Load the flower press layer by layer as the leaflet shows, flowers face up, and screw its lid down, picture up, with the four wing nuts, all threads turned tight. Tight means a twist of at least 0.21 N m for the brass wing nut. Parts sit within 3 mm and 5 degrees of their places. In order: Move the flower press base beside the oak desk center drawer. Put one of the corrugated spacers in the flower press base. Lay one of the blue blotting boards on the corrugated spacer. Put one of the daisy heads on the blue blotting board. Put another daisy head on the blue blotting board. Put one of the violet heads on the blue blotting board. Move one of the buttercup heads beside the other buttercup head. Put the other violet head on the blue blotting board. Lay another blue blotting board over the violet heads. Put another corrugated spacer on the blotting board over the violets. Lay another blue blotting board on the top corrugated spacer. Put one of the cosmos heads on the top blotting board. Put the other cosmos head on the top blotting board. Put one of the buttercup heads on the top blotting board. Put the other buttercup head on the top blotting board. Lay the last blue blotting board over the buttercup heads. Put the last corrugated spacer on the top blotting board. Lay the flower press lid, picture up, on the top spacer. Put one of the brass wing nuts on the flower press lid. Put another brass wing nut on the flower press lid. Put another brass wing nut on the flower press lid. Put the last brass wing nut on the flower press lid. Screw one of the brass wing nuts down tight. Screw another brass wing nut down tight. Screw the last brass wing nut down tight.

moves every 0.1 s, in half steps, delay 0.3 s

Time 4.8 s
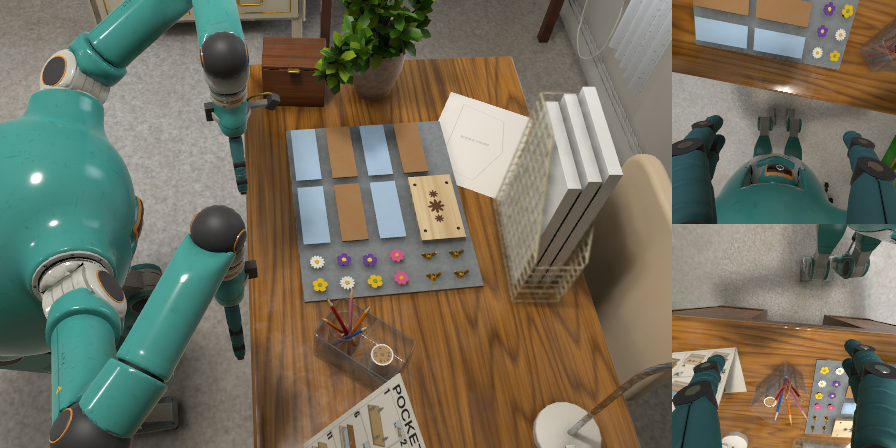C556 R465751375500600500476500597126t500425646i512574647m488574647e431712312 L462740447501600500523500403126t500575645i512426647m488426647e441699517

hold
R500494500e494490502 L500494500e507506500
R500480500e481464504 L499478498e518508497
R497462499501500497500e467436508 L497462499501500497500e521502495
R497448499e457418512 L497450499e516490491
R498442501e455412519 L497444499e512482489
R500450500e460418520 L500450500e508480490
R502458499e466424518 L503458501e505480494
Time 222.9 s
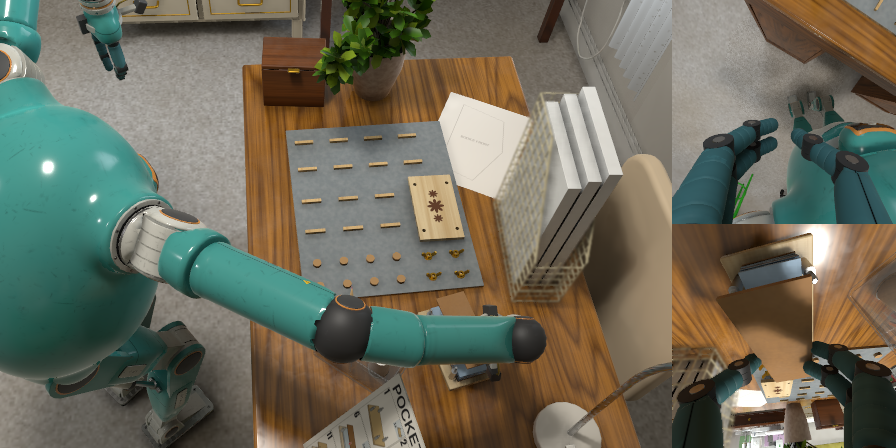C556 R571792390485586549402492483049t500466645i512536647m488529646e508719353 L402735493500600500551500414013t500516646i512486647m488486647e358695550

hold
R497516502
R495534506
R496546505
R498546501
R500534500
R500520500
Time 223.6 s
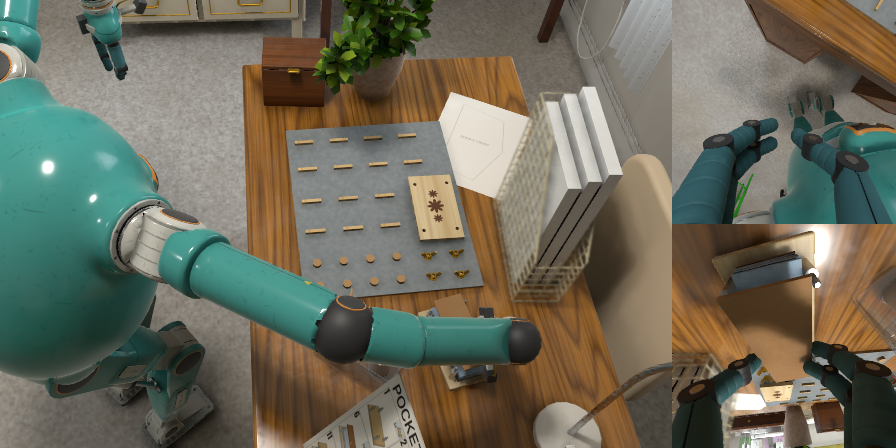C556 R570797391485586549402492483049t500466645i512536647m488529646e509720353 L402735493500600500551500414013t500516646i512486647m488486647e358695550

hold
hold
hold
hold
hold
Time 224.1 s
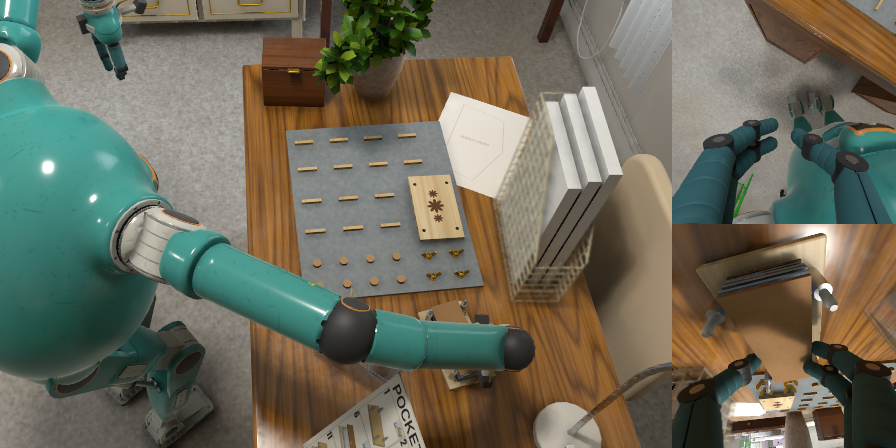C556 R570803391485586549402492483049t500466645i512536647m488529646e510723354 L402735493500600500551500414013t500516646i512486647m488486647e358695550

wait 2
Rt500503500i500496500
Rt500499500i500499500
Rt500498500i500501500m500502500
Rt500497500i500503500m500503500
Rt500497500i500504500m500505500
Rt500495500i500506500m500509501
Ri500502500m500508501
Rt500497500m500506501
Rt500498500i500499500m500503500
Ri500499500m500502500
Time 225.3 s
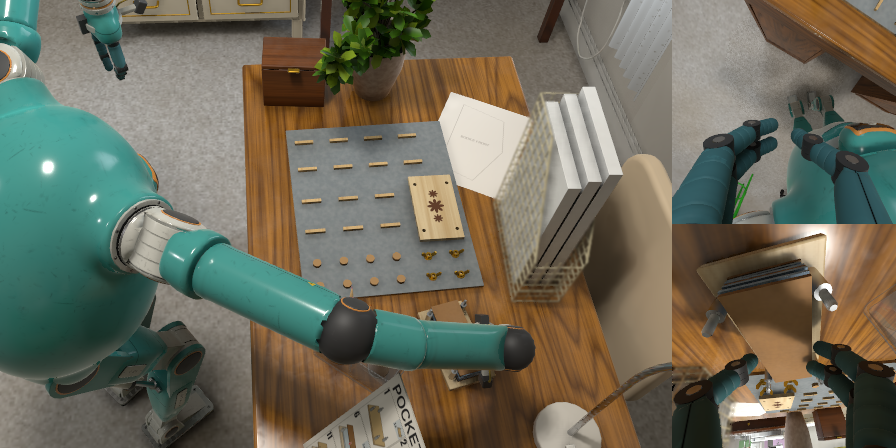C556 R570803391485586549402492483058t500462645i512541647m488534646e510723354 L402735493500600500551500414013t500516646i512486647m488486647e358695550

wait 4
R500494500
R500482500
R500468510
R498458528497500499500
R497462558491500497500
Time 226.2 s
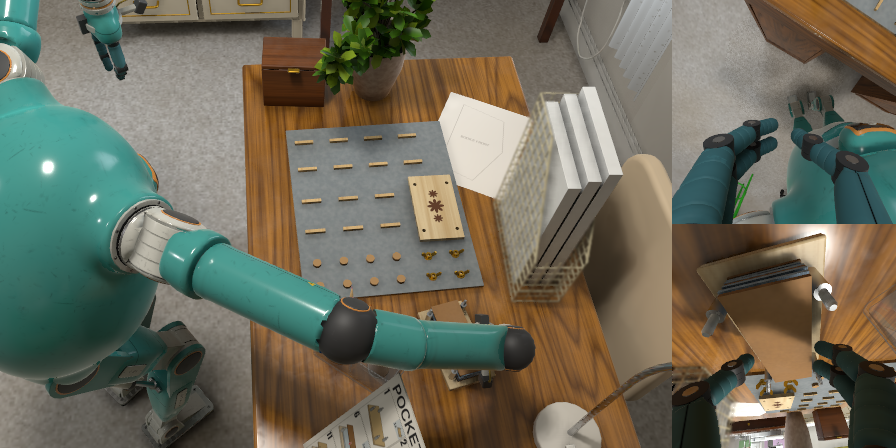C556 R570803391485586549402492483065t500459645i512541647m488540647e510723354 L402735493500600500551500414013t500516646i512486647m488486647e358695550

R496478593485500496500
R494490614481502496500e516496530
R492498622477502494500
R493498624475502493500
R492502622475502493500
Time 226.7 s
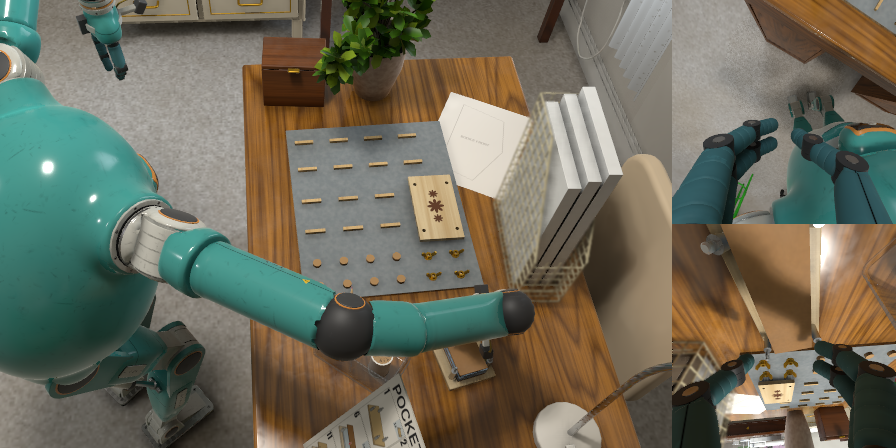C556 R569794402487589543402493484065t500458645i512541647m488540647e509719354 L402735493500600500551500414013t500516646i512486647m488486647e358694550

R491500625475502493500
R492500622475502493500
R492502622477502494500
R491504621477500494500e518512628
R492512608479500495500
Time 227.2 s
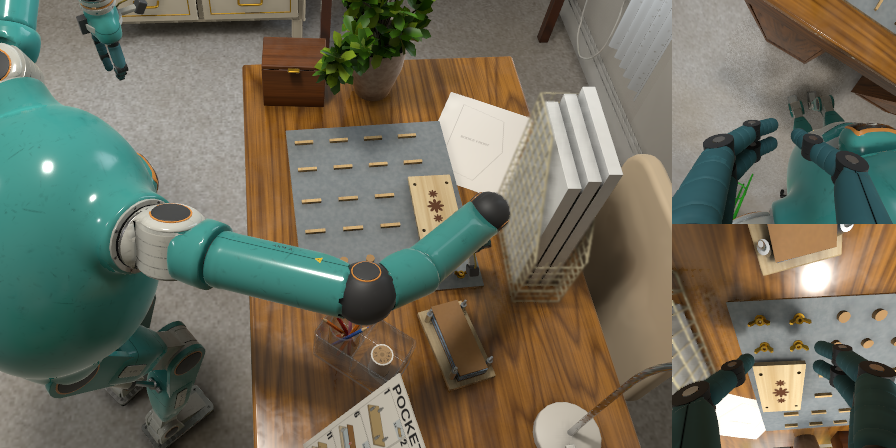C556 R567794435493597522401496486065t500458645i512541647m488540647e517722371 L402735493500600500551500414013t500516646i512486647m488486647e358694550

R494520589484502494500
R495526564489502495500
R496526537
R499520516499500498500
R501510504
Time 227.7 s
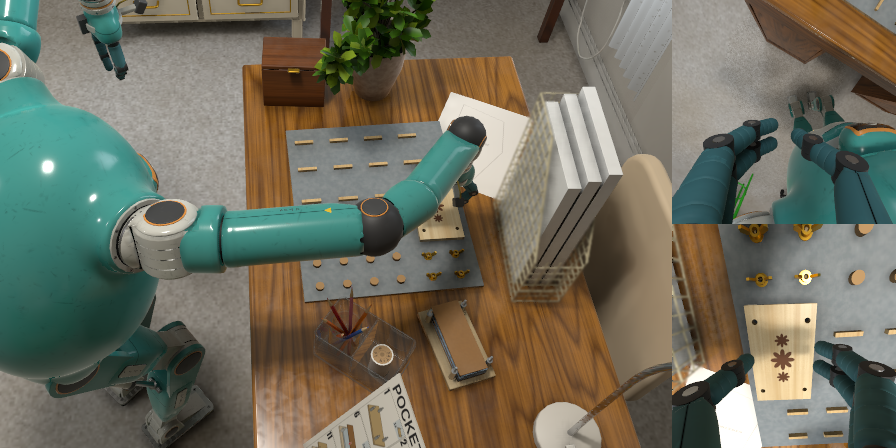C556 R565796462498600504401499487065t500458645i512541647m488540647e521727403 L402735493500600500551500414013t500516646i512486647m488486647e358694550

hold
hold
hold
hold
hold
hold
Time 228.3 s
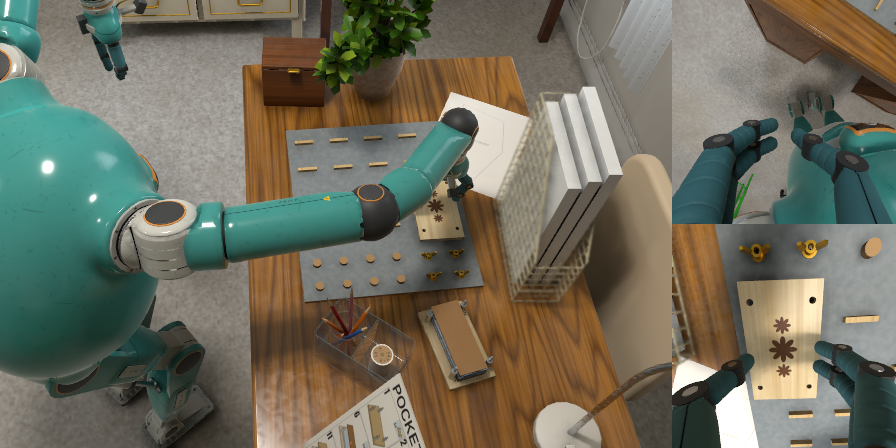C556 R564800469500600500401500488065t500458645i512541647m488540647e521730409 L402735493500600500551500414013t500516646i512486647m488486647e358694550

R500502500t500492500i500508500m500509500
Rt500483500i500516500m500517500
R500504500t500481500i500519500m500520500
hold
R500504500498500501500
hold
R501504502t500499500
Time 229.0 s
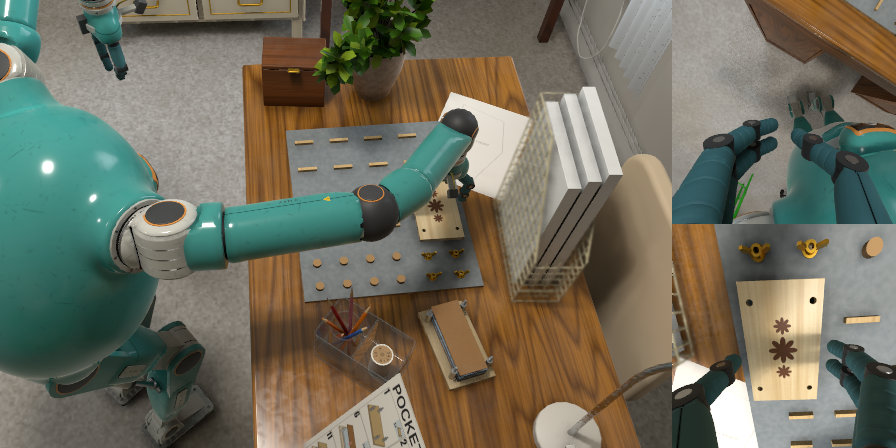C556 R564801469500600501401500488099t500441646i512558647m488558647e521730409 L402735493500600500551500414013t500516646i512486647m488486647e358694550

hold
R500504500
R500504500
R500504500500502500500
R499504503
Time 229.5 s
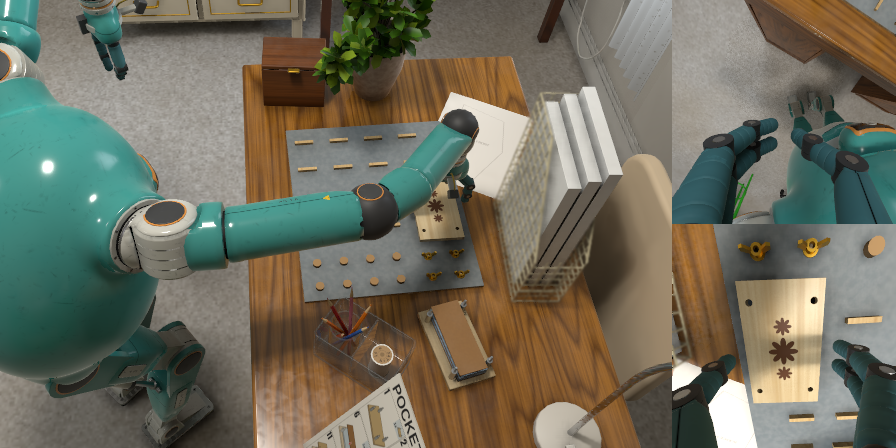C556 R565802469499600500401499488106t500438645i512561647m488561647e520731410 L402735493500600500551500414013t500516646i512486647m488486647e358694550

R499506503
R500506500
R500506500
R500506500500502500500
R500518500
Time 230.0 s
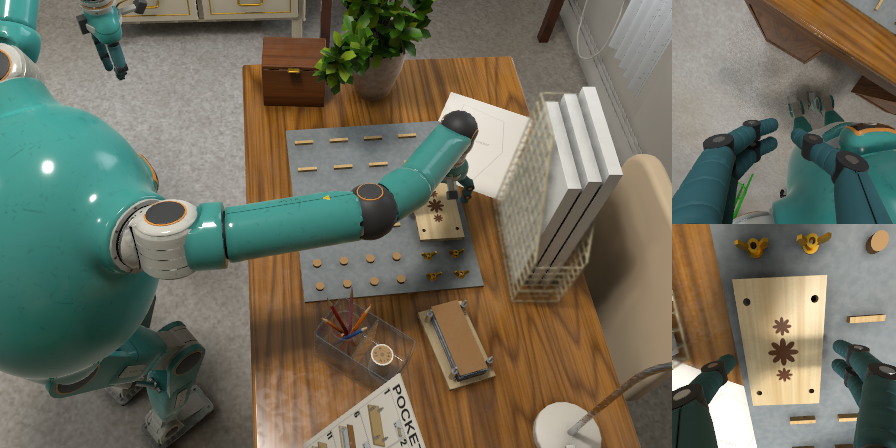C556 R565803470499600500401499489107t500437645i512561647m488561647e520731411 L402735493500600500551500414013t500516646i512486647m488486647e358694550

R500528500
R500526500
R503514501
R500506500
hold
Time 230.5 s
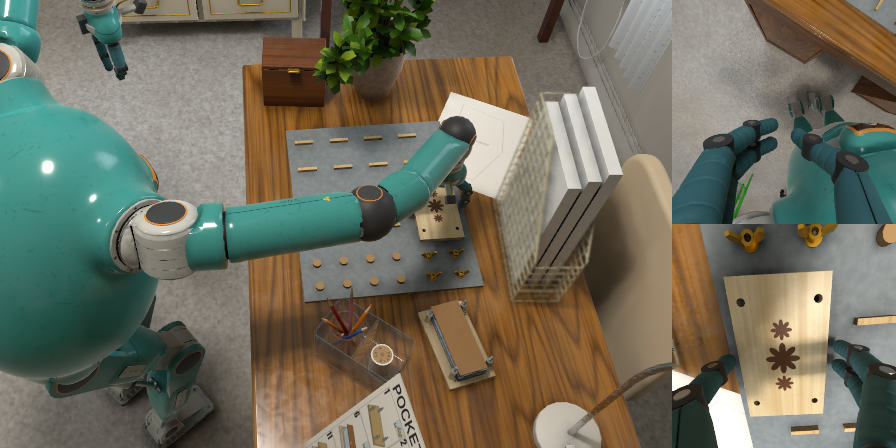C556 R564808470499600500401499489107t500437645i512561647m488562647e520733411 L402735493500600500551500414013t500516646i512486647m488486647e358694550

R500500500499500498500
hold
hold
hold
hold
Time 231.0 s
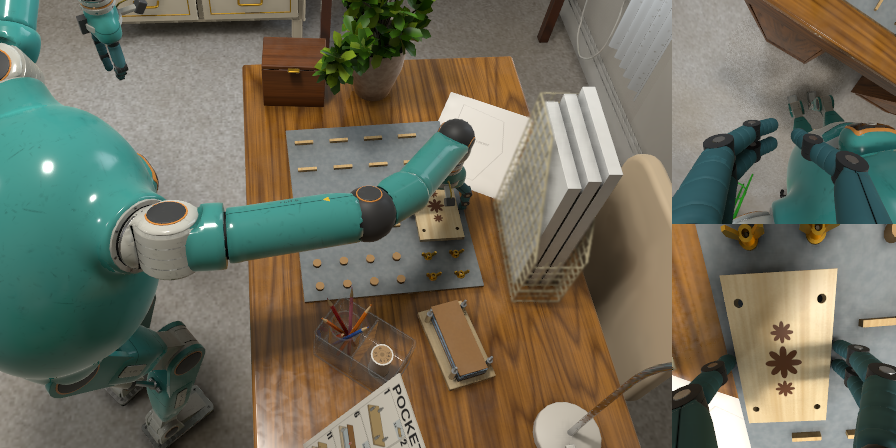C556 R565809470500600500401500489107t500437645i512561647m488561647e520734412 L402735493500600500551500414013t500516646i512486647m488486647e358694550

Rt500506500i500493500m500495500
Ri500491500
Ri500496500m500495500
Ri500501500m500495500
Rt500497500m500495500
Rt500511501i500489500m500490501
Rt500528500i500477500m500480501
Rt500540496i500469498m500470499
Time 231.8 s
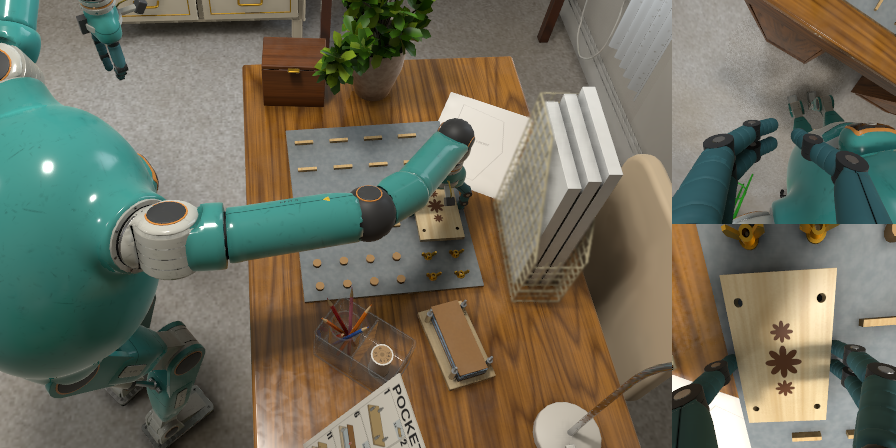C556 R565809470500600499401500489096t500442645i512556647m488556647e520734412 L402735493500600500551500414013t500516646i512486647m488486647e358694550

Rt500536497i500473499m500473499
Rt500535496i500472498m500472498
Rt500531497i500475498m500475498
Rt500527498i500479499m500479499
Rt500522500i500482500m500483500
Rt500518500i500486500m500486500
R500494500t500514500i500488500m500489500
R500484500t500512501i500490500m500490500
R501464497500494500500t500511501i500491500m500491500
R499444491500480500500
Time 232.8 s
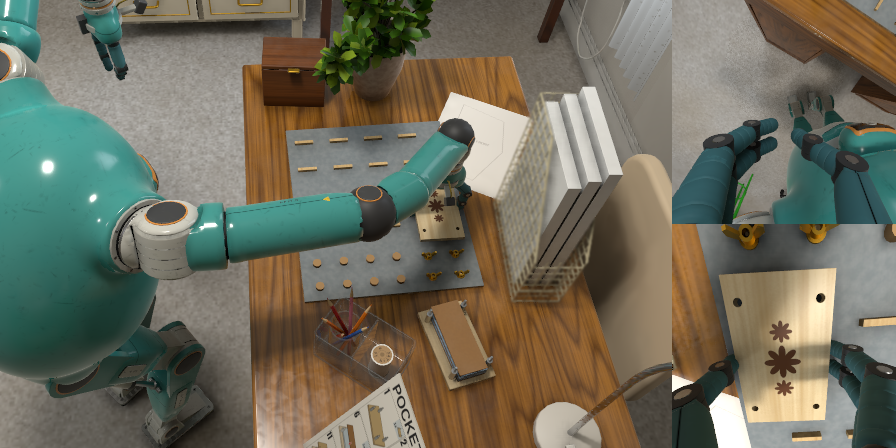C556 R565809470500600499401500489092t500444646i512553647m488553647e520734412 L402735493500600500551500414013t500516646i512486647m488486647e358694550

R497438475500460500500
R493450451501440502500
R492468435501426502500
R491484431500424500500
R493492434500424500500
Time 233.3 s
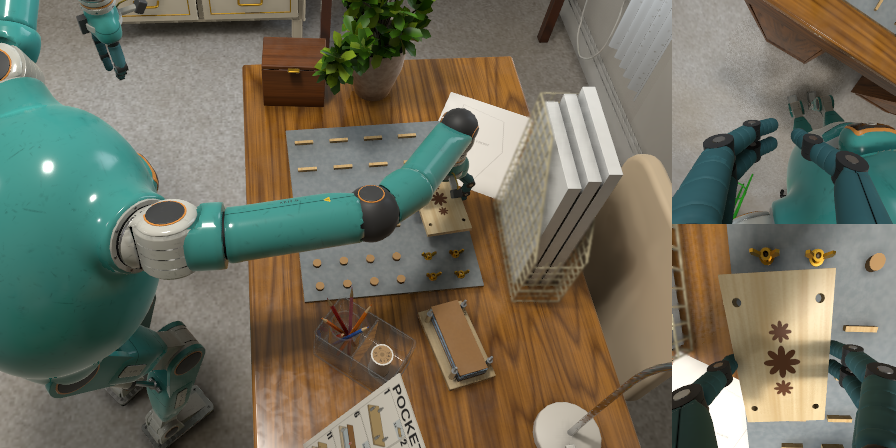C556 R565800468500600499402500479093t500443645i512553647m488553647e521729407 L402735493500600500551500414013t500516646i512486647m488486647e358694550

R493496437498424501500
R494498439498424501500
R496500442500424500500
R499500442500424500500
R502498443498424501500e489486456
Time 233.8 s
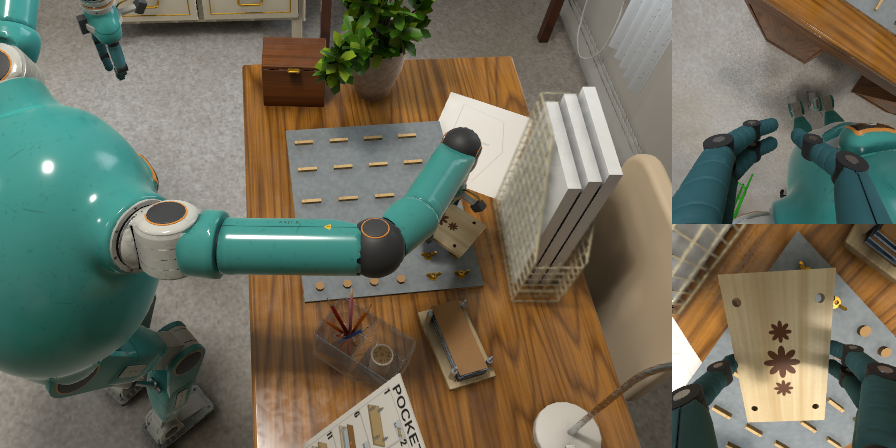C556 R562794450500600500443500418093t500443645i512553647m488553647e521724388 L402735493500600500551500414013t500516646i512486647m488486647e358694550

R505498443498424501500e488488462
R509498445501424502500e487490460
R510500444501424502500e487490463
R513498445500422500500
R513500445498422501500
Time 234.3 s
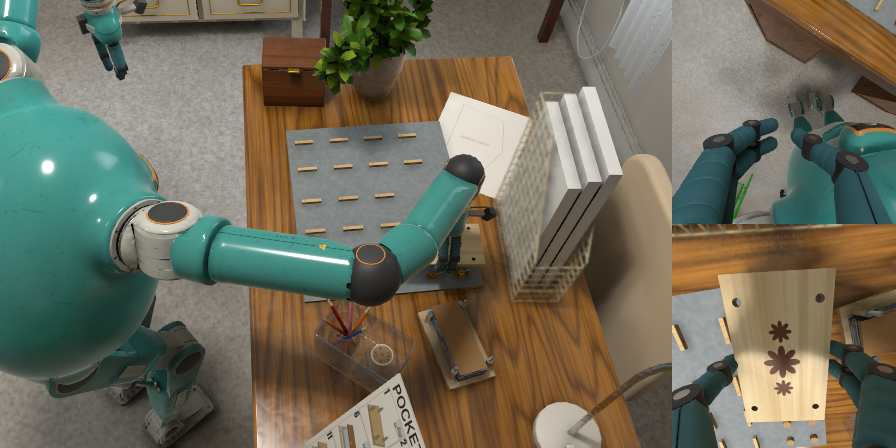C556 R562794435500600500503500400093t500443645i512553647m488553647e518721375 L402735493500600500551500414013t500516646i512486647m488486647e358694550

R517500444498424501500
R522500444500424500500
R526498443500422500500
R528498442499422498500
R532500441499422498500
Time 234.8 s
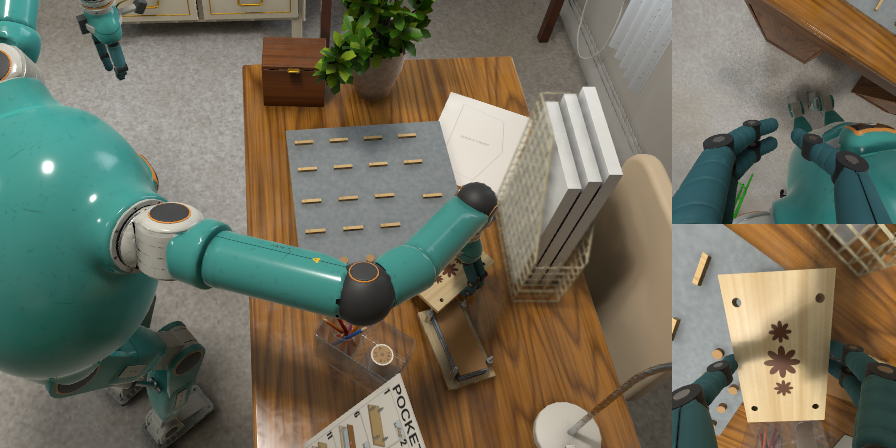C556 R566794419499600500573501432093t500443645i512553647m488553647e515720366 L402735493500600500551500414013t500516646i512486647m488486647e358694550

R534500437500424500500
R535500435498428501500
R531502442500440500500
R520506459500458500500
R512506475499476498500
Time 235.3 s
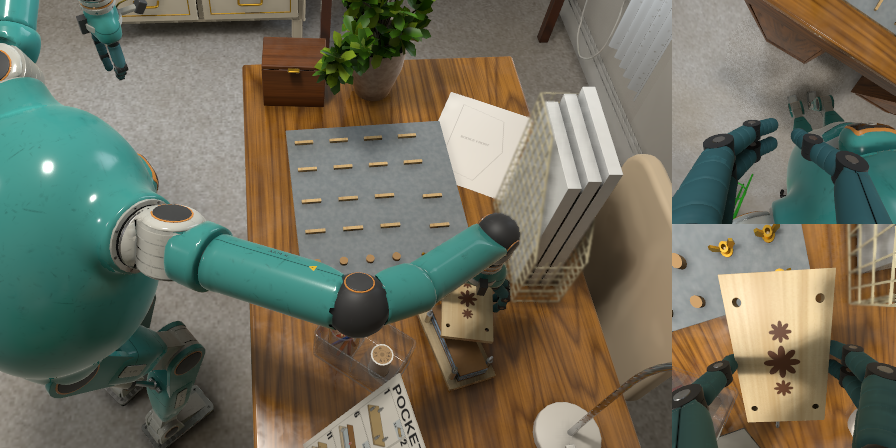C556 R574794403500600500600500497093t500443645i512553647m488553647e514720362 L402735493500600500551500414013t500516646i512486647m488486647e358694550

hold
hold
hold
hold
hold
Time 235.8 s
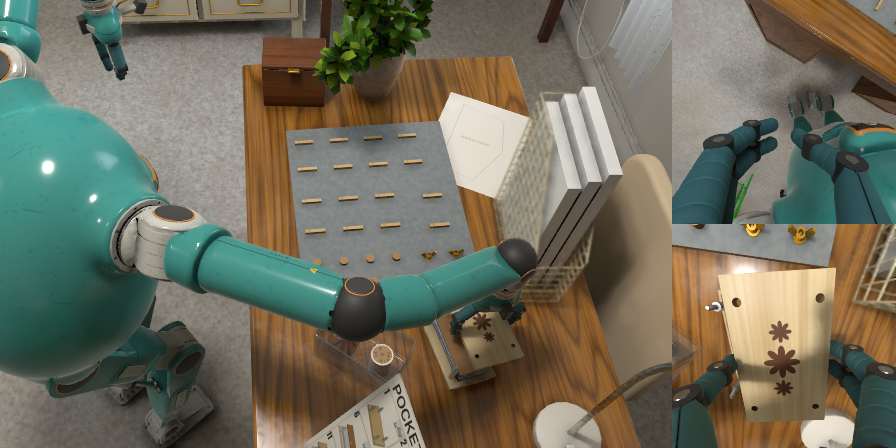C556 R579795394500600500595500530093t500443645i512553647m488553647e513721361 L402735493500600500551500414013t500516646i512486647m488486647e358694550

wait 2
R487500495
R473502489500498500500
R461506486
R458506485501496502500
R469508487
R484510494
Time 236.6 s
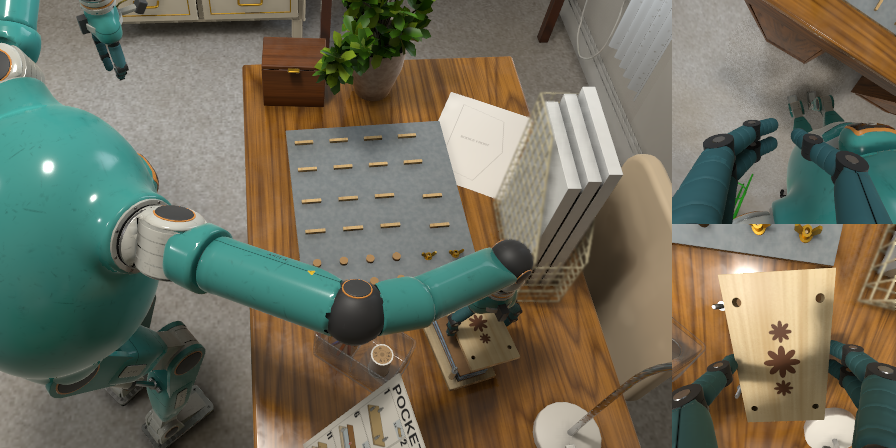C556 R577795393500600500595500530093t500443645i512553647m488553647e512719359 L403735493500600500551500414013t500516646i512486647m488486647e358694550

R493512497
R497514499
R500514500
R500514500
R500512500
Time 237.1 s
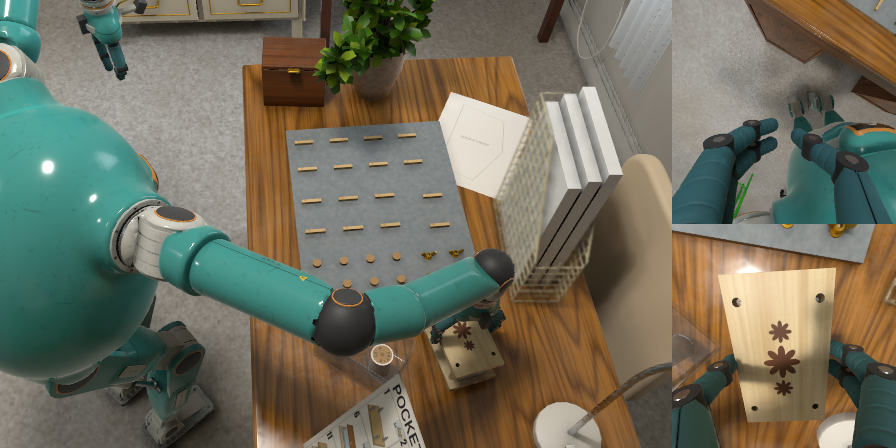C556 R570798390500600500595500532093t500443645i512553647m488553647e508716354 L402735493500600500551500414013t500516646i512486647m488486647e358694550

R500512500
hold
R500502500
hold
hold
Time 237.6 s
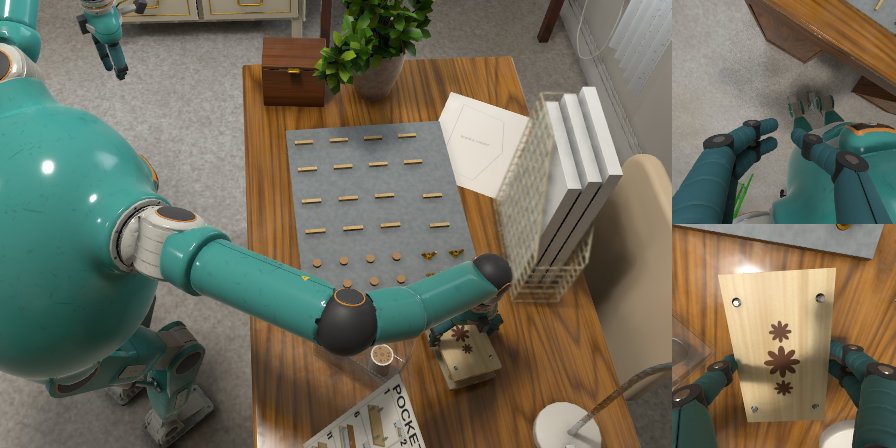C556 R570802390499600500595500532093t500443645i512553647m488553647e509717354 L402735493500600500551500414013t500516646i512486647m488486647e358694550

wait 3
Rt500506500i500496500m500496500
Rt500501500i500500501m500500501
Rt500498500i500501500m500501500
Rt500497500i500502500m500502500
Rt500496500i500503500m500503500
Rt500495500i500506500m500506500
Rt500498500
hold
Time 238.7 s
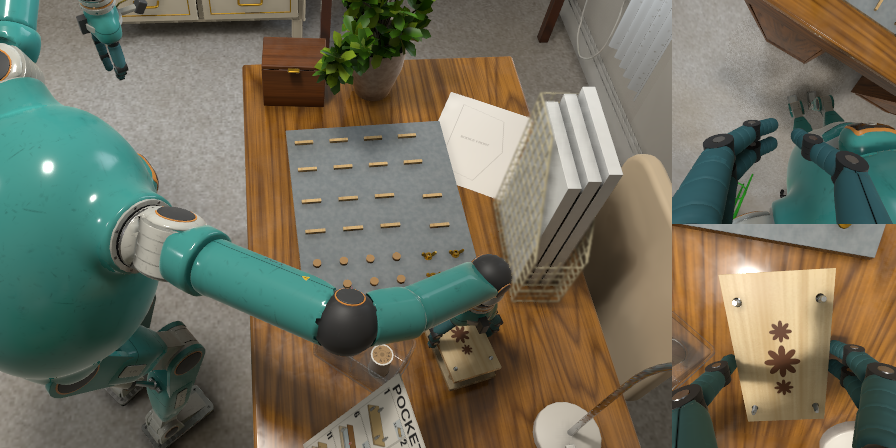C556 R570802390499600500595500532097t500441645i512555647m488555647e509717354 L402735493500600500551500414013t500516646i512486647m488486647e358694550

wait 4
Rt500501500
hold
R500496500
R500488500
R500476500
R500464500
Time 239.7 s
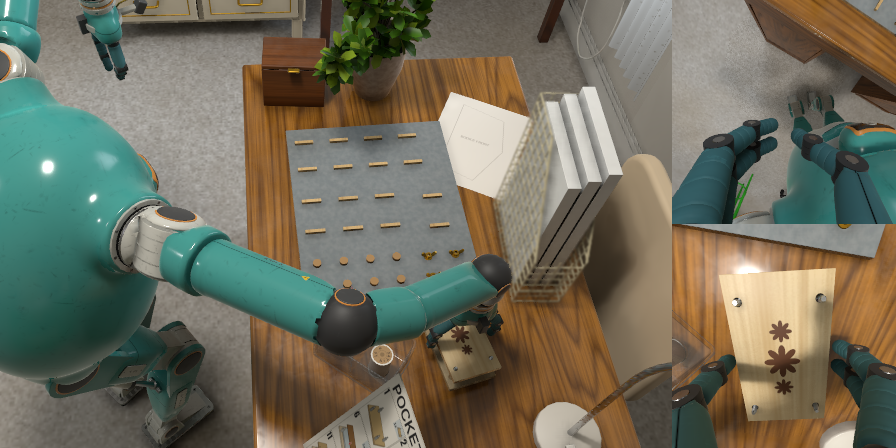C556 R570802390499600500595500532105t500438645i512561647m488560647e509717354 L402735493500600500551500414013t500516646i512486647m488486647e358694550

R500462500
R500470500
R500482500
R500492500
hold
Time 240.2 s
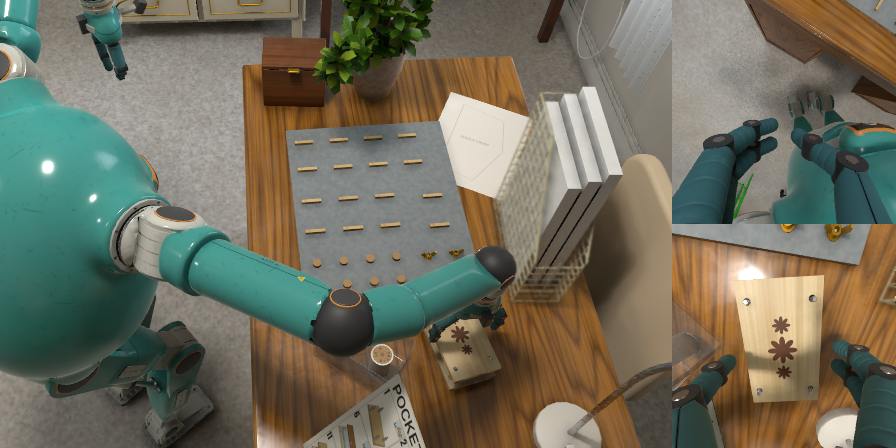C556 R570794390500600500595500532105t500438645i512561647m488561647e508715353 L402735493500600500551500414013t500516646i512486647m488486647e358694550

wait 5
Rt500499501i500501500m500501500
Rt500496501i500504500m500504500
Rt500491501i500509500m500509500
Rt500490500i500511500m500511500
Rt500492500i500509500m500509500
Rt500495499
hold
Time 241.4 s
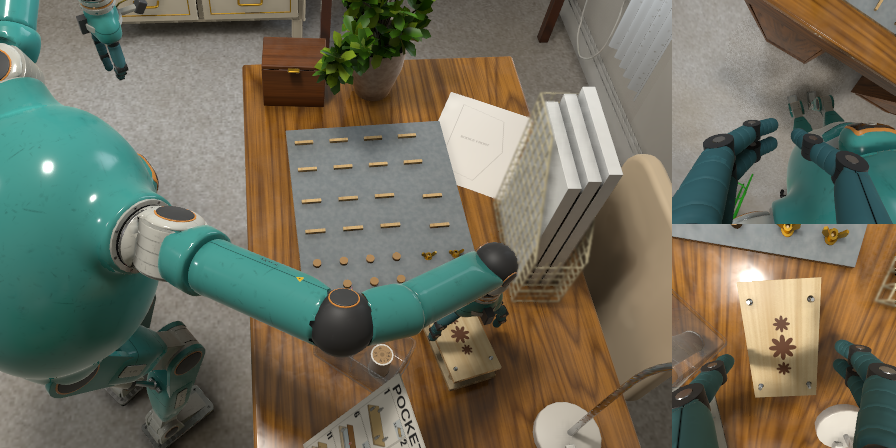C556 R570793390499600500595500532114t500433646i512565647m488565647e508715353 L402735493500600500551500414013t500516646i512486647m488486647e358694550

hold
hold
R495500513500528500500t500509500i500491500m500491500
R490500524500556500500t500513500i500488500m500488500
R487502531500570500500t500512500i500490499m500489499
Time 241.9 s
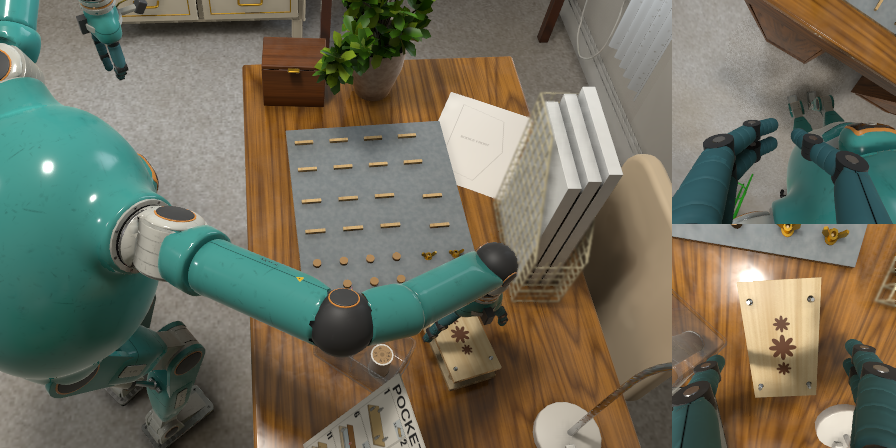C556 R570793390499600500595500532126t500425645i512574647m488574647e508715353 L402735493500600500551500414013t500516646i512486647m488486647e358694550

R487502531500576500500t500508500i500490499m500490499
R489502527500578500500t500506500i500489500m500489500
R491500526500580500500t500506500i500488500m500488500
R491500526500580500500t500506500i500488500m500488500
R493500525502580499500t500507499i500488496m500488495
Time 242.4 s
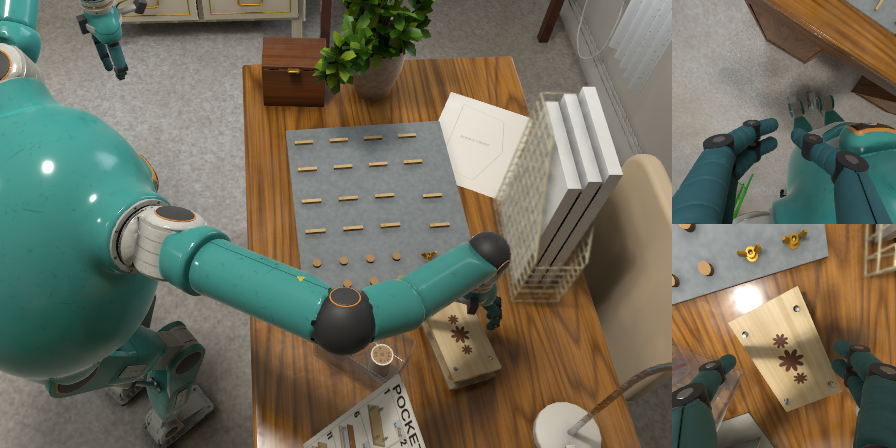C556 R567793396500600500599500484104t500439646i512560647m488560647e508715354 L402735493500600500551500414013t500516646i512486647m488486647e358694550

R494500523502578499500t500507500i500488491m500488491e504496509
R494502523500580500500t500508500i500486485m500487485
R495500525500580500500t500509497i500489488m500489489
R496502522500578500500t500509493i500490493m500490493
R499502523500580500500t500509489i500490498m500490498
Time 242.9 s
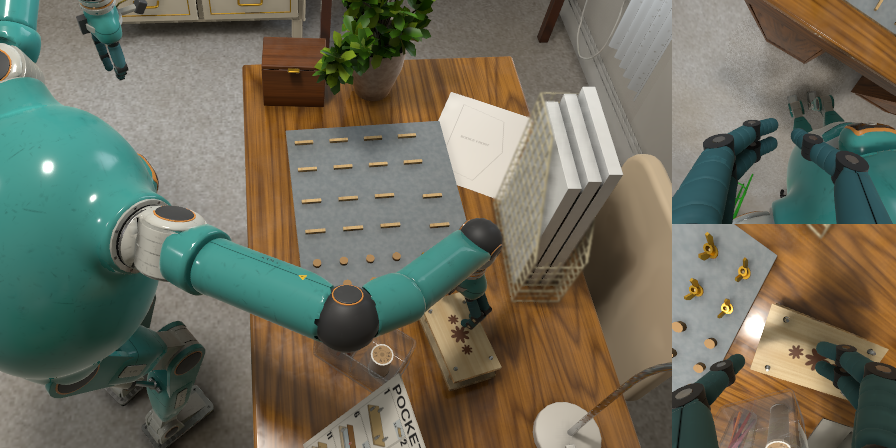C556 R565793402500600500562500422074t500449645i512540643m488540642e509716356 L402735493500600500551500414013t500516646i512486647m488486647e358694550

R499502523500580500500t500512487i500488499m500488499
R499500523502580499500t500511491i500494500m500495500
R500500522502580499500t500508495i500495500m500495500
R505500521500580500500t500506499i500497500m500496500
R506500523500578500500t500505500i500497500
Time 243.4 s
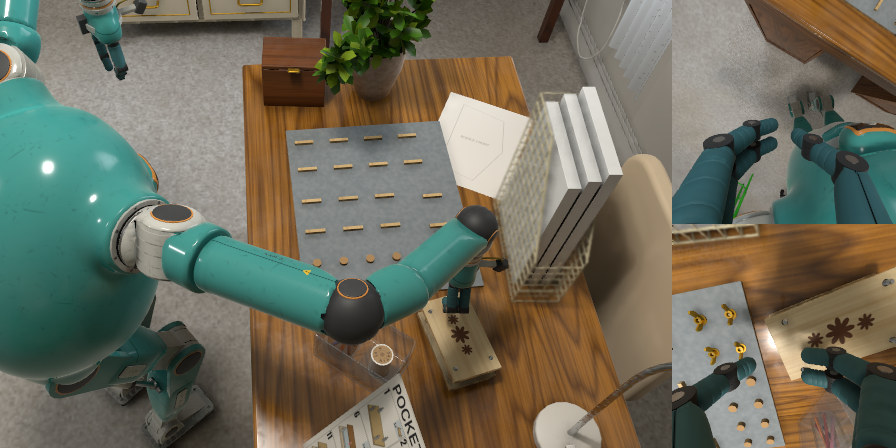C556 R564793408500600500500500400045t500462637i512524631m488524631e511717359 L402735493500600500551500414013t500516646i512486647m488486647e358694550

R508502522500578500500t500508500m500498500
R511502519500580500500e508498522
R512500518500580500500t500505500e510502522
R514498517502580499500t500500499i500499499m500499499e510508518
R515504514500578500500t500503498i500496499m500497499e508508519
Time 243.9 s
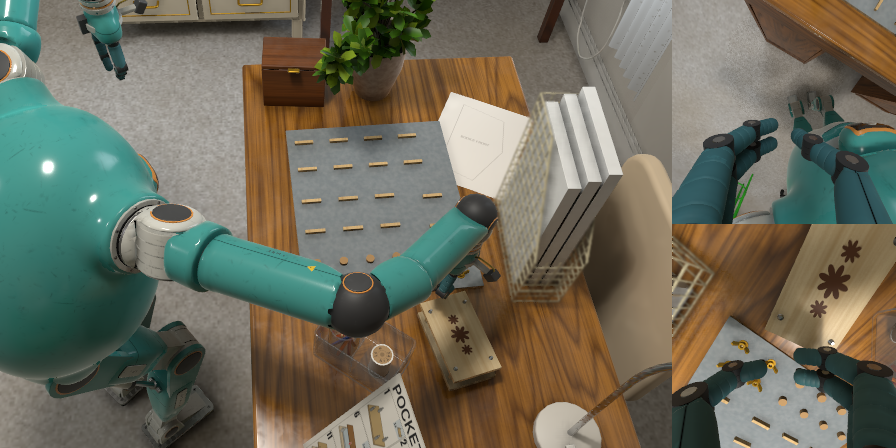C556 R565793414500600500433500426025t500475630i512517631m488517631e514719362 L402735493500600500551500414013t500516646i512486647m488486647e358694550

R517504515500578500500t500501500i500499500m500499500e508506522
R517506517500580500500t500504499i500498499m500498499e509508523
R514506517500580500500t500501501i500502501m500502501e509508523
R514508517500580500500
R514512517500578500500
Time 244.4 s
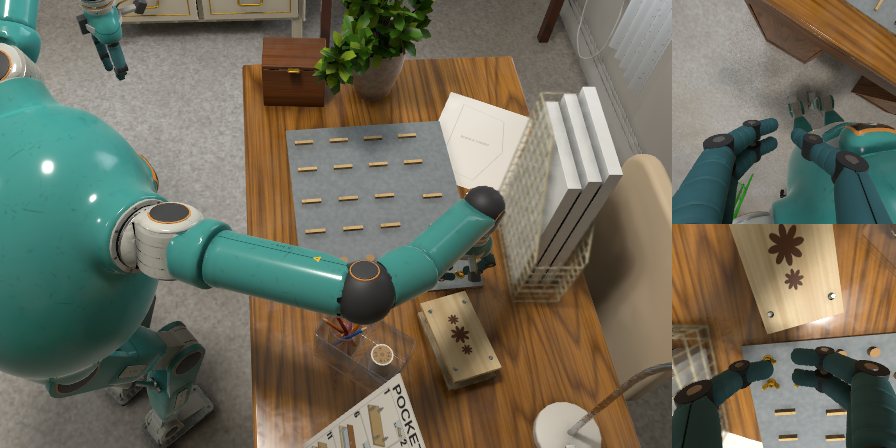C556 R569794419500600500400500498016t500481629i512515630m488515630e516720368 L402735493500600500551500414013t500516646i512486647m488486647e358694550

R513516515500578500500i500501500
R511520516502580499500
R509522516502580499500
R509524516500576500500
R506526513500570500500
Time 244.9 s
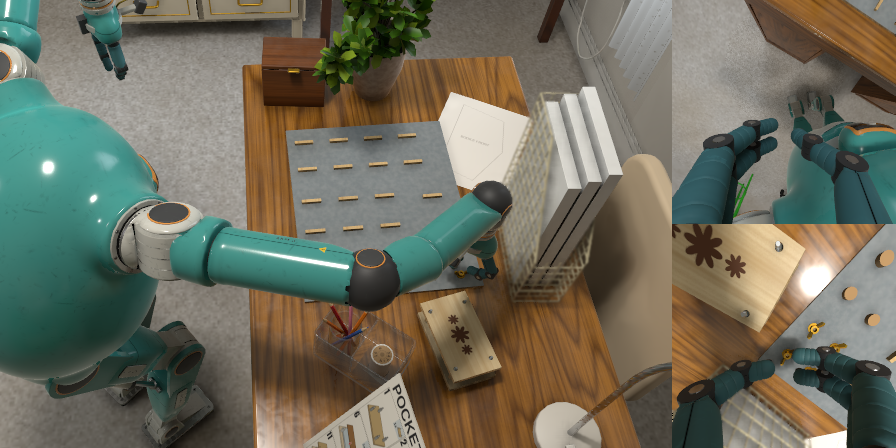C556 R573796423499600500420500561016t500483629i512516631m488516631e519723375 L402735493500600500551500414013t500516646i512486647m488486647e358695550

R504526512500558500500
R502516506499534498500
hold
hold
hold
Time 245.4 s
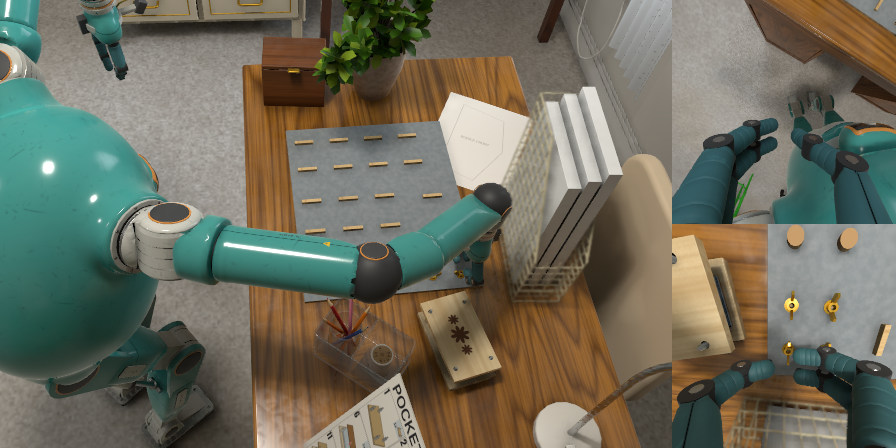C556 R575803427499600500477500597017t500482630i512516631m488517631e520727380 L402735493500600500551500414013t500516646i512486647m488486647e358695550

hold
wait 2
R503514501
R506530501
R504542502
R503540501
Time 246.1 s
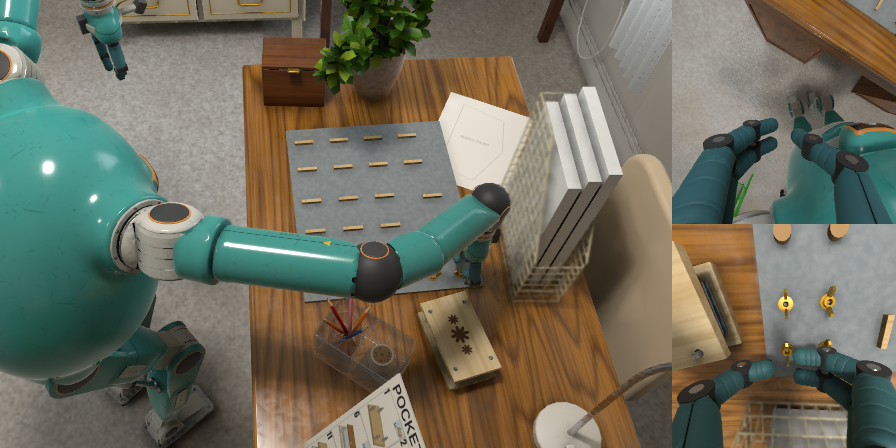C556 R575804428500600500487500599017t500482630i512516631m488517631e520727380 L402735493500600500551500414013t500516646i512486647m488486647e358695550

R500530500
R500516500
R500508500
hold
hold
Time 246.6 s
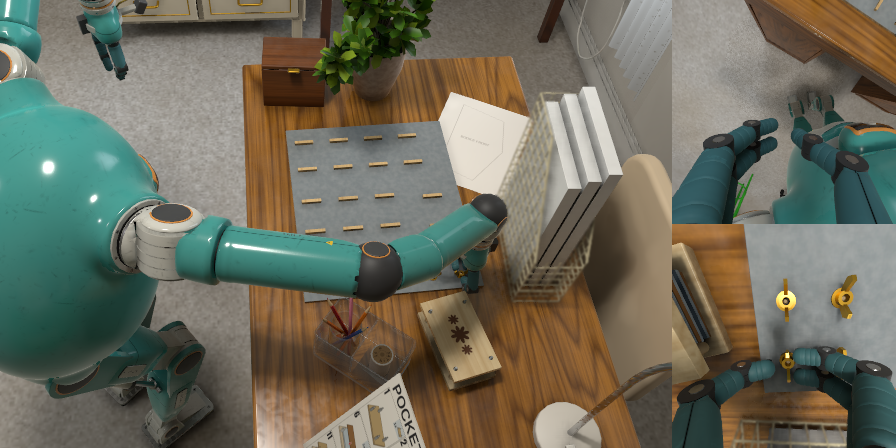C556 R576812428500600500487500599017t500482630i512516631m488517631e521731383 L402735493500600500551500414013t500516646i512486647m488486647e358695550

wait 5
R500502500
hold
R500504500
hold
hold
hold
hold
Rt500505500i500495500m500495500
hold
Rt500505500i500495500m500495500
Rt500504500i500500501m500495500
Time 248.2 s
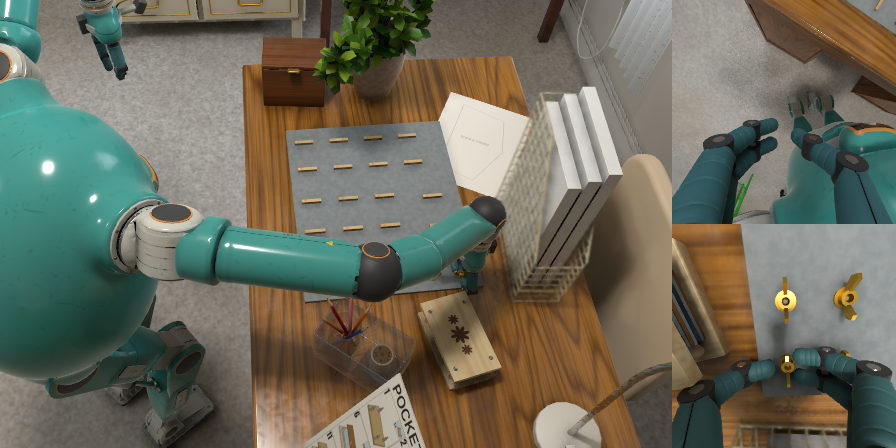C556 R576814428500600500487500599016t500483630i512516630m488516631e521732383 L402735493500600500551500414013t500516646i512486647m488486647e358695550

Rt500499500i500501500m500495500
Ri500499499m500499499
Rt500501498i500497499m500498498
Rt500503498i500497499m500498498
Rm500498499
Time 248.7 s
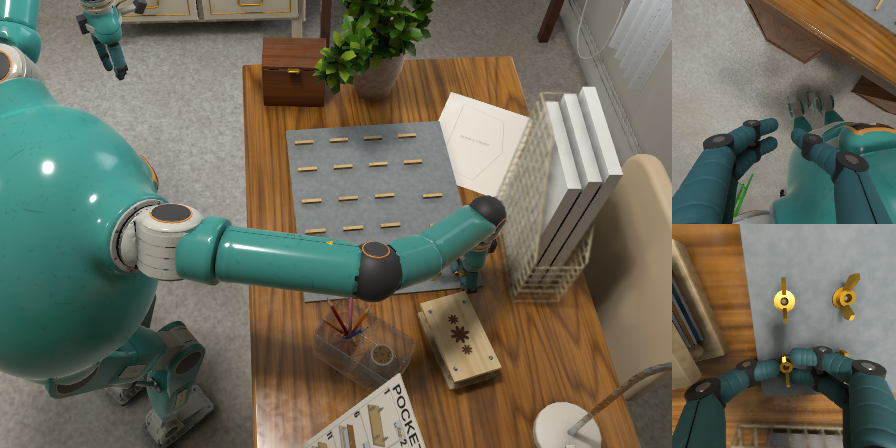C556 R576814428500600500487500599008t500487630i512513631m488512631e521732383 L402735493500600500551500414013t500516646i512486647m488486647e358695550

Ri500496499
hold
hold
R501504497
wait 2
R499492498500500500500
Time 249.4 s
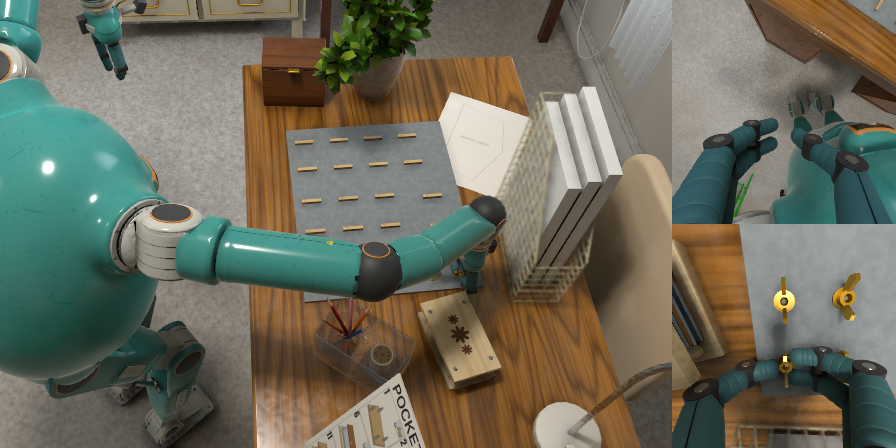C556 R576814428500600500487500599008t500487629i512513630m488511630e521732383 L402735493500600500551500414013t500516646i512486647m488486647e358695550

R501484497
R501472497
R502464499500496500500
R500450500500474500500
R500440500500450500500
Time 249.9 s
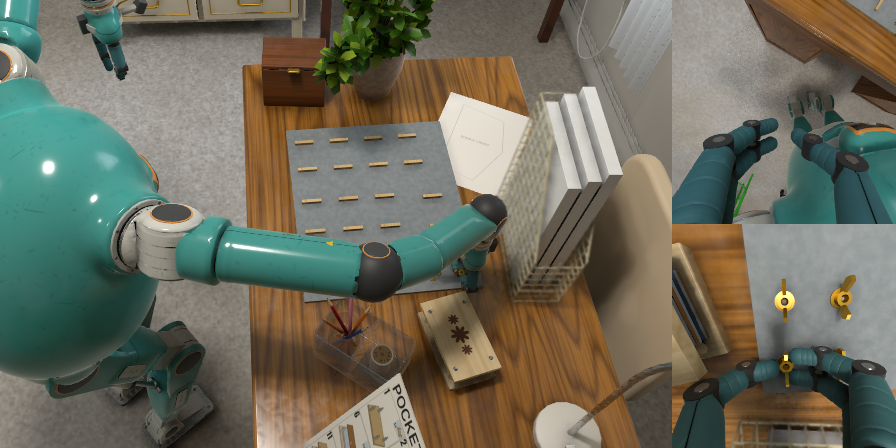C556 R576812428500600500487500599008t500487629i512513631m488511630e521731382 L403735493500600500551500414013t500516646i512486647m488486647e358695550

R499440496500432500500
R499448491499424503500
R500456486498420501500
R499460481500420500500
R496466473500420500500
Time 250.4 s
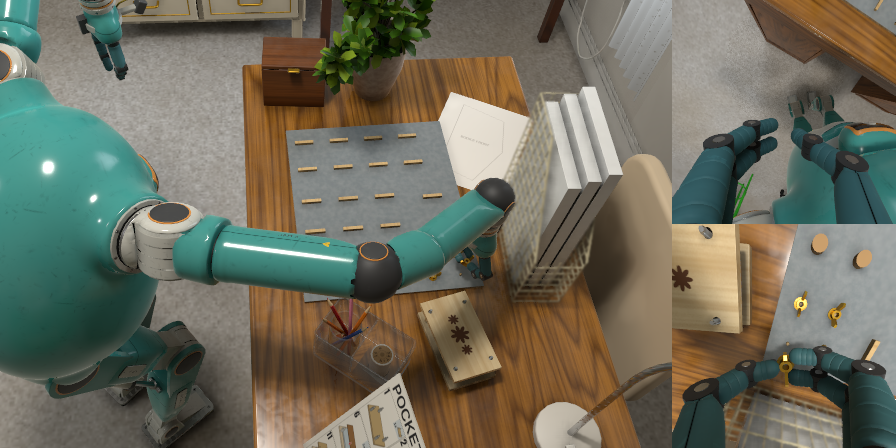C556 R576798427500600500449500586008t500487629i512513631m488511630e520726379 L402735493500600500551500414013t500516646i512486647m488486647e358695550

R496474466500418500500
R497486461500420500500
R497494456498420501500
R496502452498420501500
R496508452500422500500
